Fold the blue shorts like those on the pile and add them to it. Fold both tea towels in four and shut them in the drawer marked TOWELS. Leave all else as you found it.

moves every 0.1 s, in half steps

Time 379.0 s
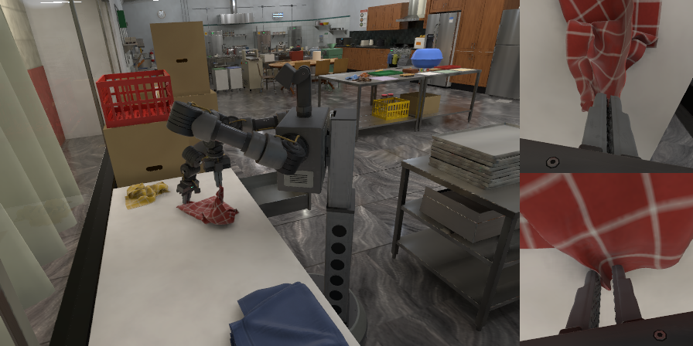C523 R392700627473594520441500419014e459609640 L446654574500600500593500536002e433564518

R500502502500500500493
R500502502500500500493
R500502500500500500495
hold
hold
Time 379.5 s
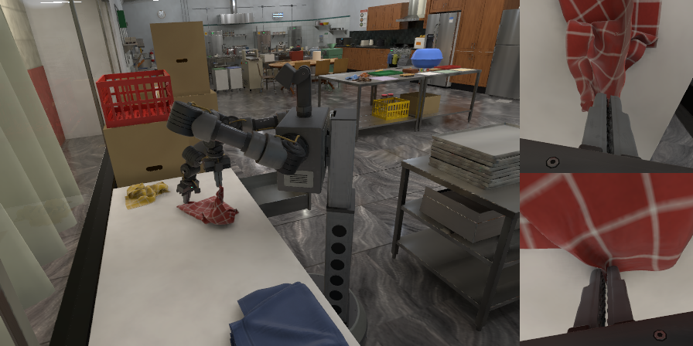C523 R392700627472594520441500419004e459609640 L446654574500600500593500536002e433564518

hold
hold
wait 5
R502480502 L503490504502504502500
R505460505e496474523 L507480505503506504500
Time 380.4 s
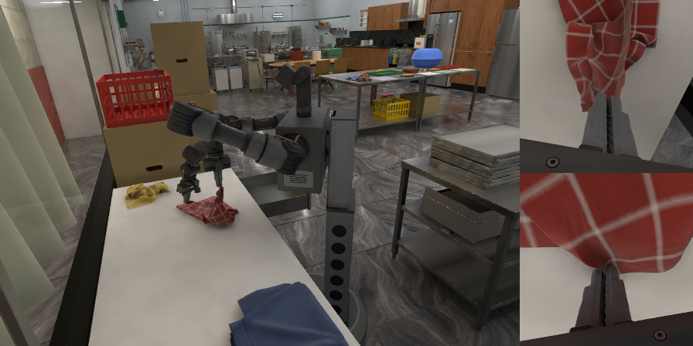C523 R392699627473594520441500419002e459608641 L446653574499600501594500534002e433564518

R508442509e498462533 L509474506503508504500
R512440512 L511472506501508504500
R515438513 L509472506501508504500
R517440515498502500500 L507472507503506504500
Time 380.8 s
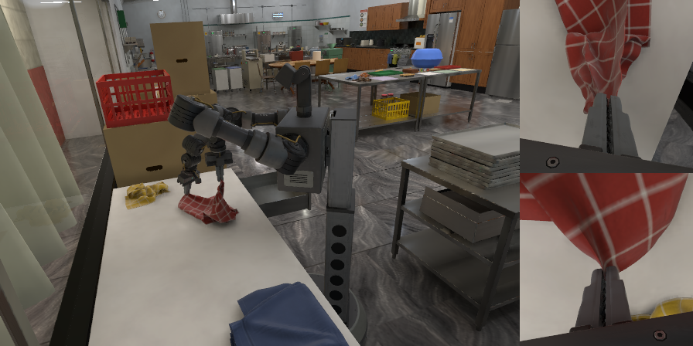C523 R394687629472594520441500419002e459600648 L448648575496600502595503530002e435559518

R519438517494508499500e506444544 L507472507503508506500
R524436522490516500500e510442551 L510468508503508506500
R532434529487520498500 L512466508503510506500
R539434533486520499500 L512466510503508506500
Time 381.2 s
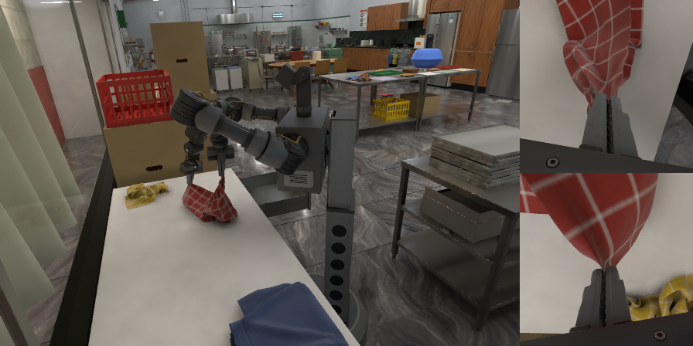C523 R399675634474595517433495426002e460589658 L450642577493600505597506524002e438555517

R542430539486520499500e525442577 L510464508503508506500
R547432542486520499500e531438578 L510464508503508506500
R552430547486520499500e539428576 L512464508503510506500
R556430548485518499500e544436579 L514464508503510506500
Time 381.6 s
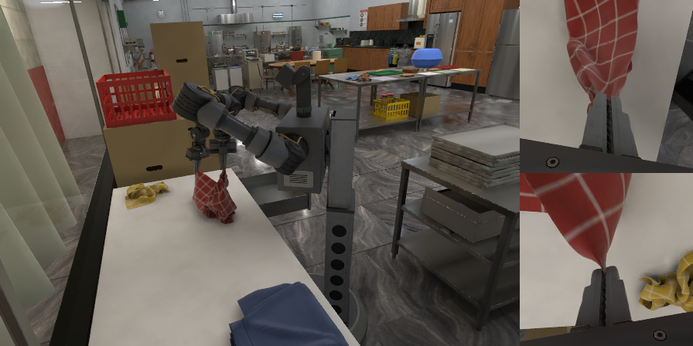C523 R409661642476596510424488436002e466577673 L452635578490599507598509519002e441550516

R559428552487518498500e550442582 L512464510503510506500
R561430556487520498500e555444577 L512464510503508506500
R559432556486520499500e565438575 L510464510503508506500
R561434556486520499500 L512464508503508506500
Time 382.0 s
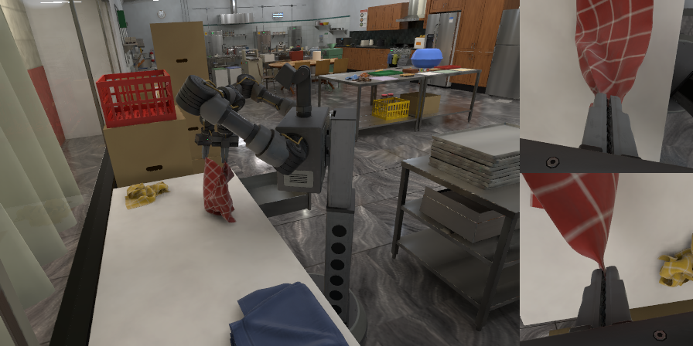C523 R420648653477597505417483448002e477565688 L454628580486599510598512514002e445545516

R561434556485520499500 L512464508503510506500
R559436554487520498500 L510466508503510506500
R557440554487518498500e573468563 L508468509503508506500e523476492
R554442551487518498500e579460554 L509468506503508506500
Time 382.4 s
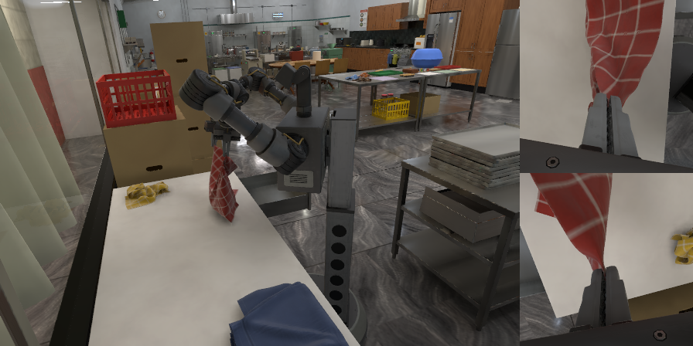C523 R432635663477597499411479460002e491559702 L456621582483598513598516508002e449541514

R556444550486518501500e581464552 L509468506503508506500
R556444548488518500500 L511468506503508506500
R556446550487518498500 L510470508503506504500
R555446553487520498500 L510472508503506504500
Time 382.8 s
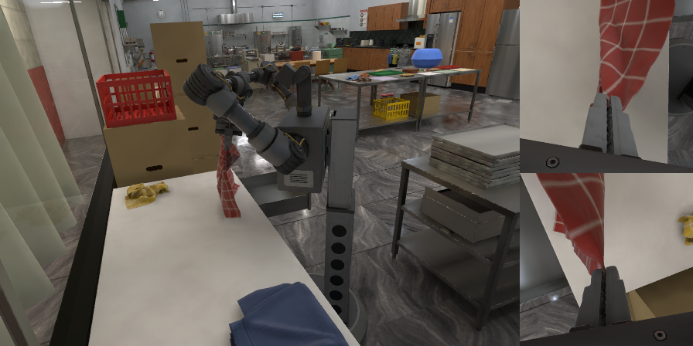C523 R443624673477597493407476474002e507553713 L458615583481597516598519504002e453537513

R555448555486520499500e587486541 L508472509503508504500
R557448554488518500500e590484536 L509472506503508506500
R559448554488518500500e588490534 L511470504503508506500
R561450554488518500500e587494530 L511470504503506506500
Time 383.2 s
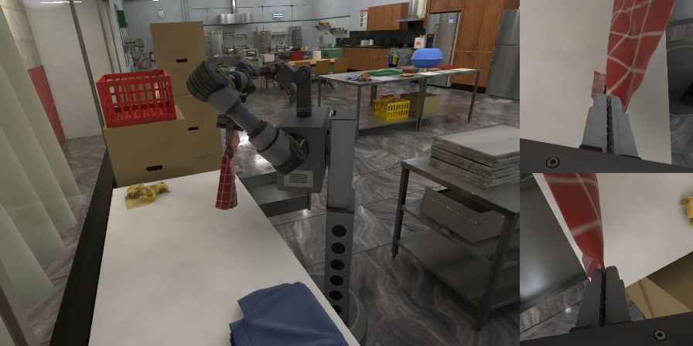C523 R454614683475596488404474488002e524551721 L460610584479596519598522499002e456534512

R560452558487518498500e588494524 L507472507501508506500
R559454556487518498500e583500521 L506474509501508506500
R552460551487516498500 L507476507503506504500
R545468542490514500500 L507480505503504504500
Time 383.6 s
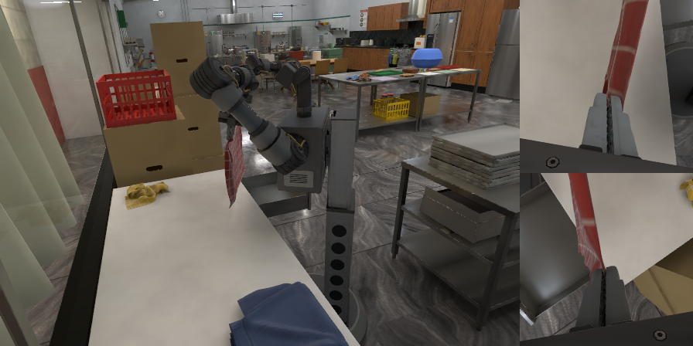C523 R465606694474595482404474501002e540552726 L461605586477595522597525495002e459532511

R533476532494510499500 L504486501500504502500
R523482524498508498500 L502490500
R513490516 L499496496498502500500
hold
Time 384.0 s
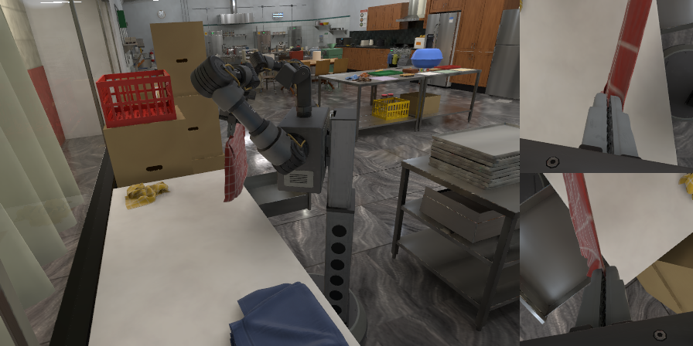C523 R469603697474594480404474506002e546553728 L462603587476594523596526494002e460531511

R499500506502502500500
hold
hold
B500500501
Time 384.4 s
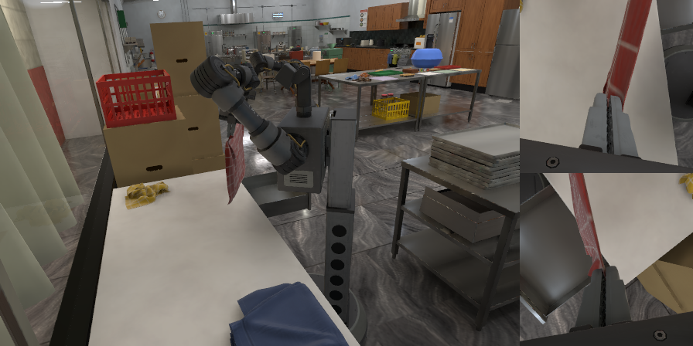C523 R469603697474594480404474506002e546554728 L462603587476594524596526494002e460531511

R499500504 B500500509
B500500524
R496500503 L500502490 B500500542
B500500557
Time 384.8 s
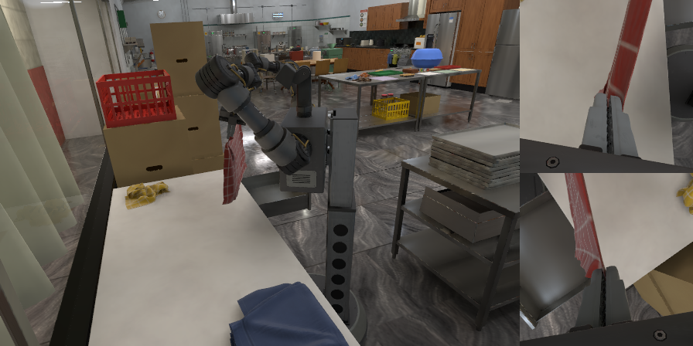C523 R460603691475594477403474499002e537554727 L462603580474594521597526501002e464531505

R494500499 L498502486 B500500567
B500500571
B500500571
B500500567
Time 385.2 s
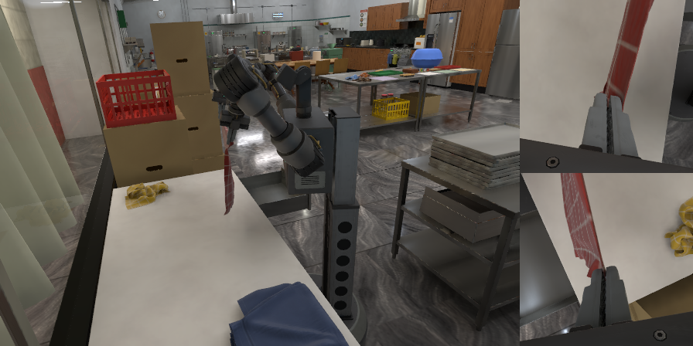C523 R440603669480594473406474479002e508553721 L463603561471594516594526521002e481531489

B500500558
B500500544
B500500527
R499500508 B500500510
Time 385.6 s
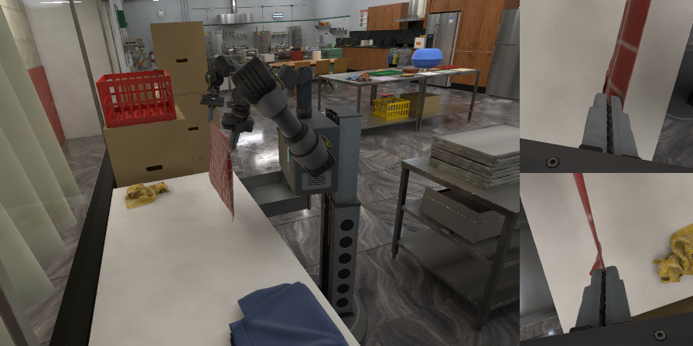C523 R431603656484594472408475469002e490553714 L466603551469594513591526531002e494531480

R500500510 L502502498
hold
hold
hold
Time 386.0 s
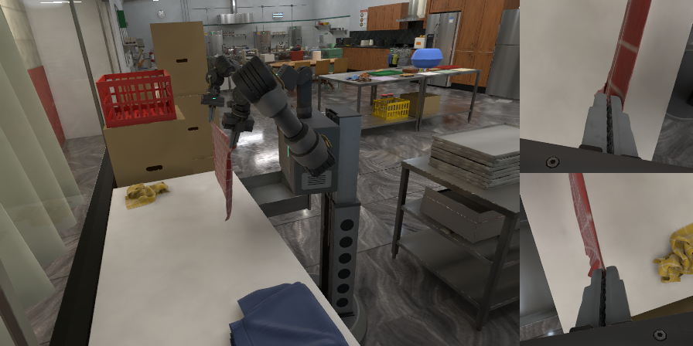C523 R431603657483594471408474469002e490554714 L466603552469594513592526531002e494531481

hold
hold
hold
R500500502500500500500 L500500502500500500500
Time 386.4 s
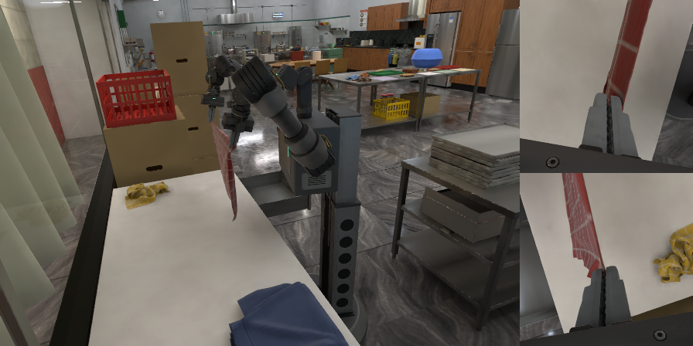C523 R431603657483594471408474469002e490554714 L466603552469594513592526531002e494531481

R500500500 L500500500
hold
hold
hold
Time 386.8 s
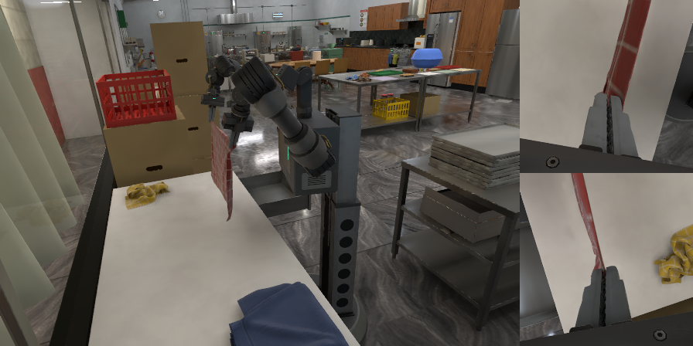C523 R432603656484594471408475469002e490554714 L466603552469594514592526531002e493531481

hold
hold
hold
hold
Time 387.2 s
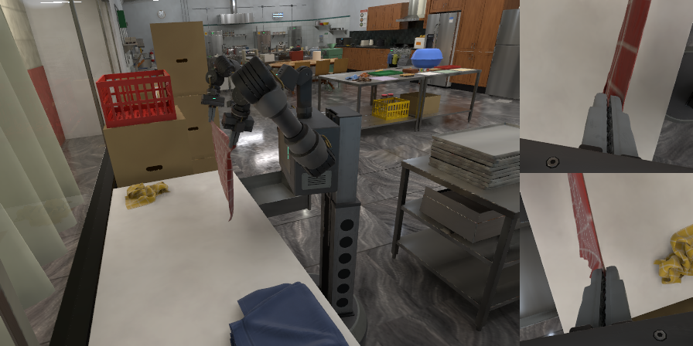C523 R432603656484594471408475469002e490554714 L466603553469594514592526531002e493531481

hold
hold
hold
hold
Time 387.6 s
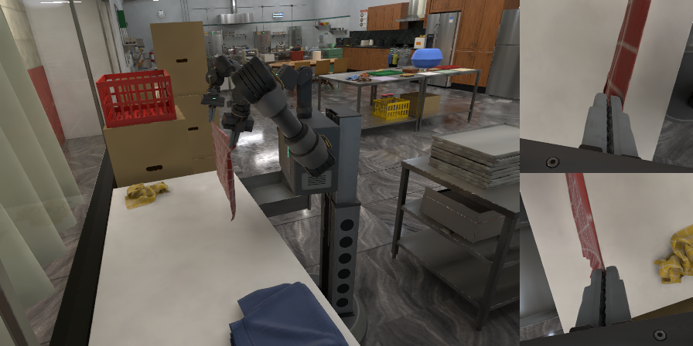C523 R432603656484594471408475469002e490554714 L466603553469594514592526531002e493531481

hold
hold
hold
hold
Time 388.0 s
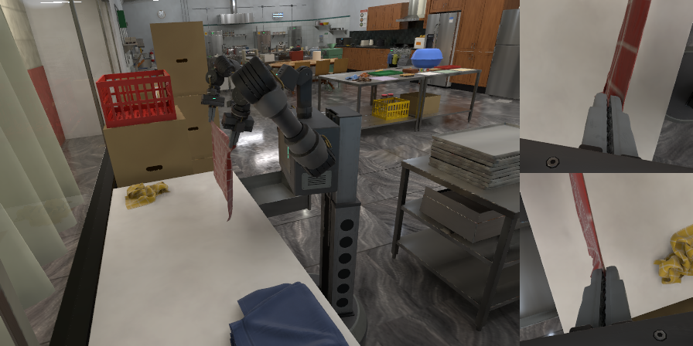C523 R432603656484594471408475469002e490554714 L466603552469594514592526531002e493531481

hold
hold
hold
hold
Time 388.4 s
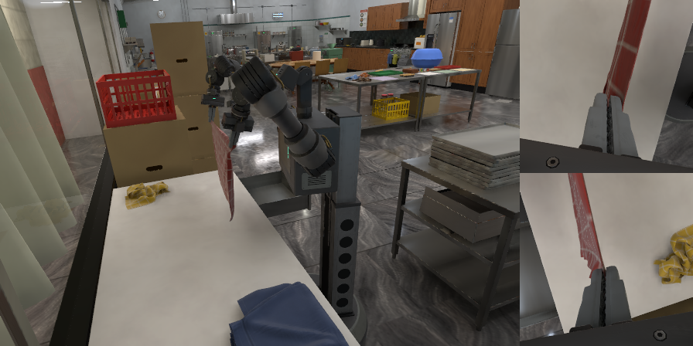C523 R432603656484594471408475469002e490554714 L466603553469594514592526531002e493531481

hold
hold
hold
hold
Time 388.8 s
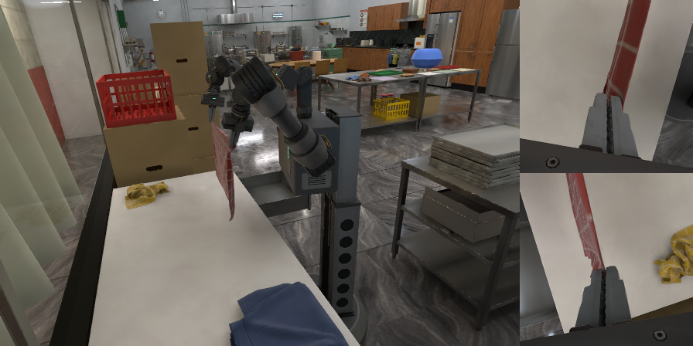C523 R432603656484594471408475469002e490554714 L466603553469594514592526531002e493531481

hold
hold
hold
hold
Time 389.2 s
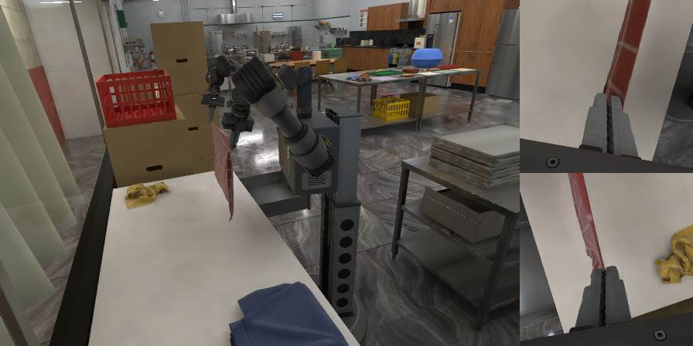C523 R432603656484594471408475469002e490554714 L466603553469594514592526531002e493531481

hold
hold
hold
hold
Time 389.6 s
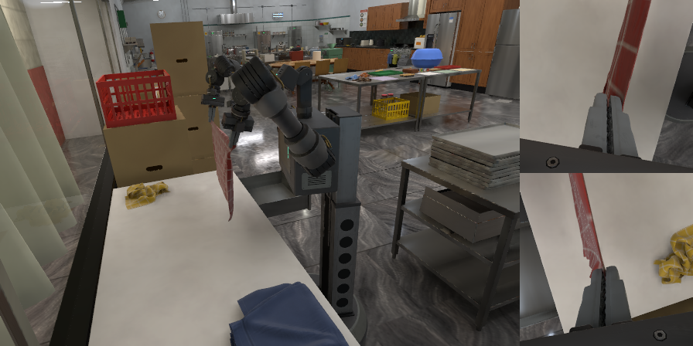C523 R432603656484594471408475469002e490554714 L466603553469594514592526531002e493531481

hold
hold
hold
hold
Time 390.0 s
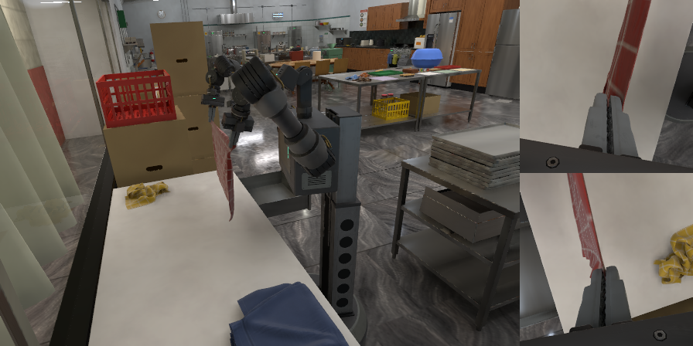C523 R432603656484594471408475469002e490554714 L466603553469594514592526531002e493531481

hold
hold
hold
hold
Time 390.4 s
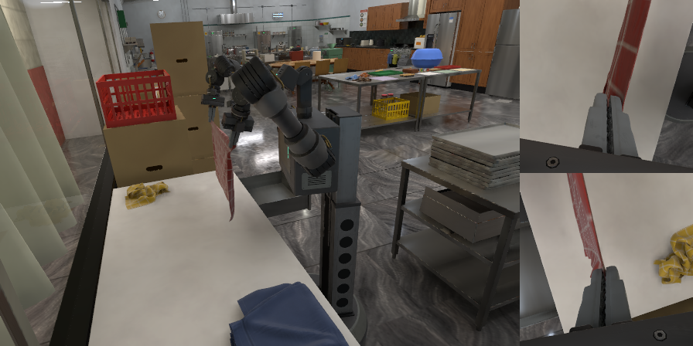C523 R432603656484594471408475469002e490554714 L466603553469594514592526531002e493531481

hold
hold
hold
hold
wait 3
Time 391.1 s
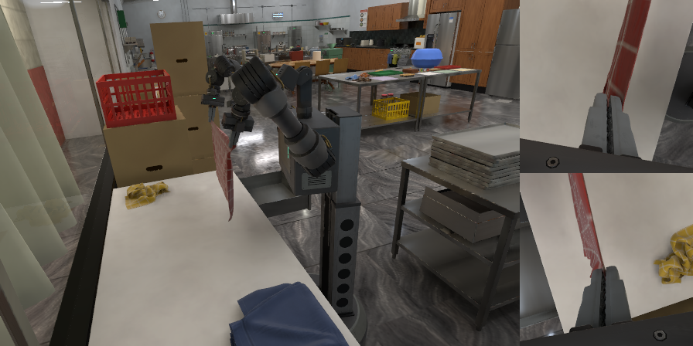C523 R432603656484594471408475469002e490554714 L466603553469594514592526531002e493531481

hold
R523510509505500495500 L526512503500500492500
R544520515507500487500 L547522512501500486500
R544530513507502485500 L547534512502500482500
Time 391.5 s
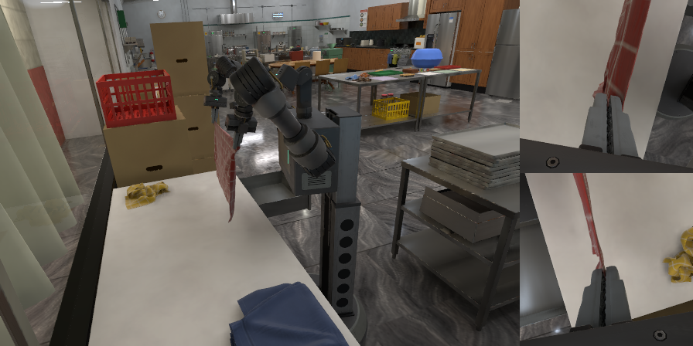C523 R437605658488595473407480469002e491555715 L471605554474595515593521531002e493532481

R523538509507502487500 L525540505501500484500
R482552496505500497500 L486552491499500494500
R446560483501500504500 L449562479497500504500
R424564474498500510500e456518487 L426564471496500509500e458536497
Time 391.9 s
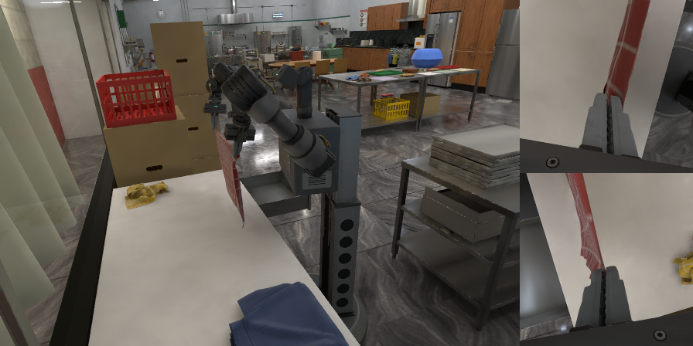C523 R433615656490596474407482469002e487558715 L467615553476596515593519531002e486536481

R416562472498500510500e451514480 L419562469494500509500e458540495
R412556472498500510500e446512473 L415556466494500507500e459544490
R410552471498500510500e442514466 L413554466496498507500e460550488
R408552471 L409554465496498507500e460552484
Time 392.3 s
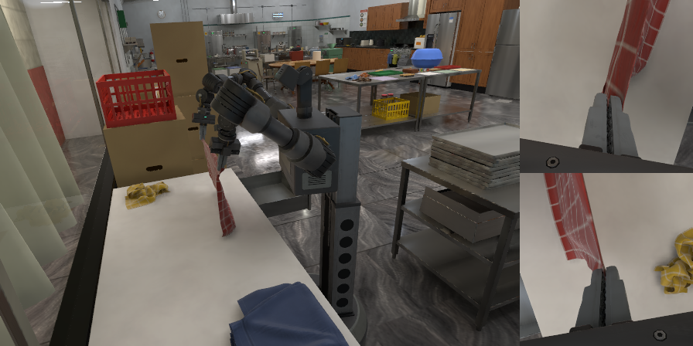C523 R416626651485595472408476469002e477560710 L451626548471595513592524531002e478545480

R408556471501500506500 L411558465e462554484
R412560472 L415560466497500504500
R416562472 L419562467
R418564473 L421562467
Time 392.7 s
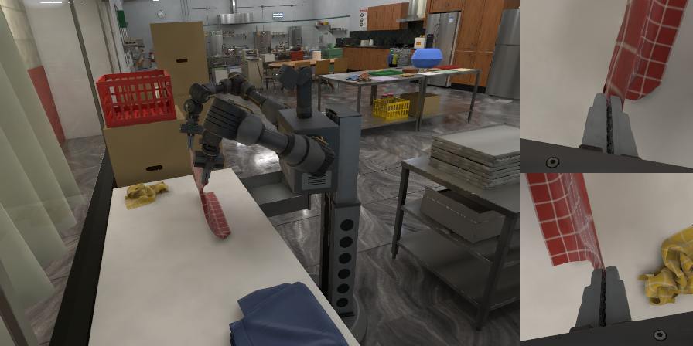C523 R400637646484595472408475469002e465563701 L435637542470595512592526530002e471556477

R418564473 L421564467
R418564473499500504500 L419564467
R418564473 L419566467
R415564474 L419564467497500504500e478548499
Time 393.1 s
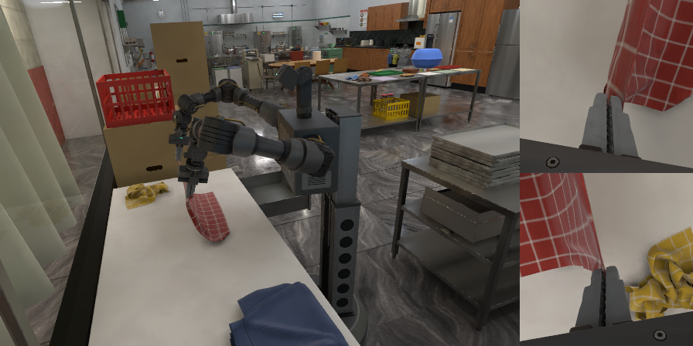C523 R385649640483594471408474469002e453570691 L419649537470595512592526530002e465567475

R415564474501500506500 L419562469497500505500
R416562472 L417560467497498505500
R418560473500502508500 L421562467497498505500
R426554474499502506500 L428554471
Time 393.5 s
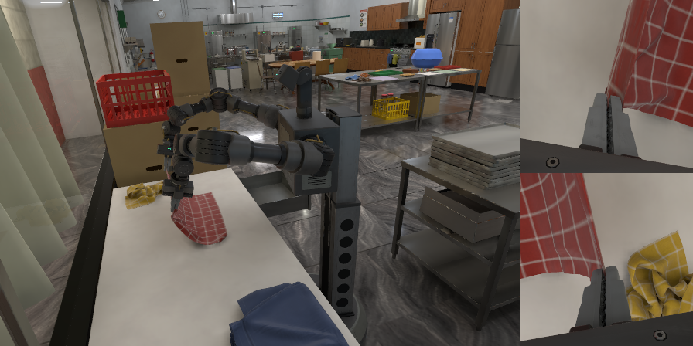C523 R369660635480594471409471470002e443579677 L403660532466594511591529530002e461576476

R437546479 L440546473497500504500
R452536484499500504500 L455534480
R466526489501500504500 L469526483497500504500
R481514494 L484514489
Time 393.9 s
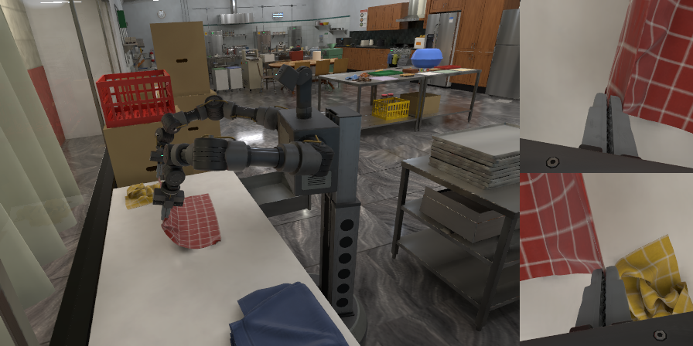C523 R360666632479593470410470470002e438587667 L395666529465593510590531530002e458582478

R492506498
hold
hold
hold
hold
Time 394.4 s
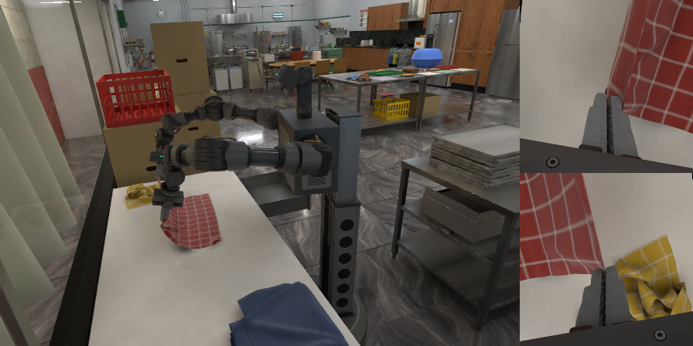C523 R360666632478593470410469470002e437588666 L394666529464593510590531530002e458583478

R532504511500502502500 L530502504
R567504520499502504500 L560504514498502502500
R592504529499502506500 L579504522497502504500
R594504528499502506500 L583504523497504505500
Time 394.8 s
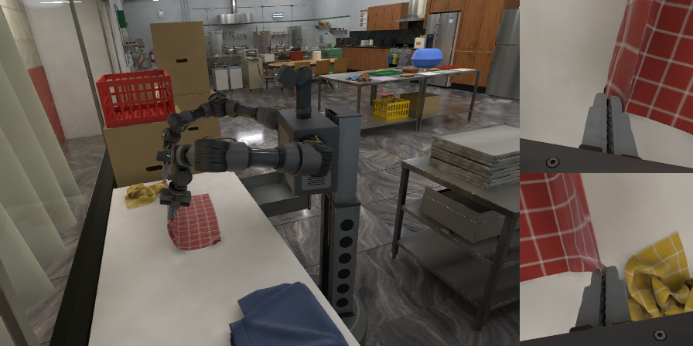C523 R370667635476592470410467471002e443586680 L403667532463592510590533529002e459582476

R589510524499504506500 L578510520497504505500e506490493
R583518521498504508500 L574520515496502507500
R580530520496502511500 L571532515496502509500
R581542523495502513500 L572542517495502513500
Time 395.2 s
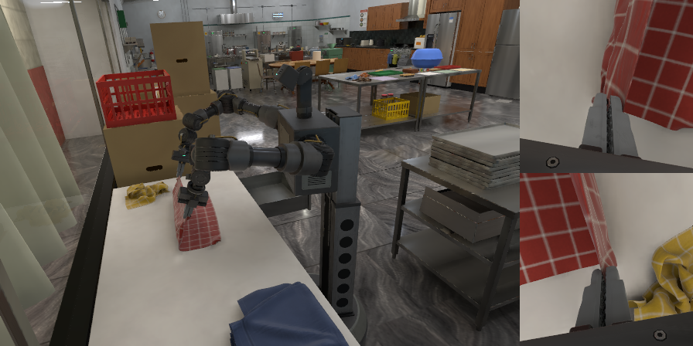C523 R386670639470591470411462474002e452587698 L417670536458590510589538526002e459582475

R579550524495502515500 L570550518495504515500
R573554521497502514500e550536563 L564554517495502515500
R566556518497502514500e544538552 L559556512495502513500
R558556514497502514500e542538545 L555556511495502513500
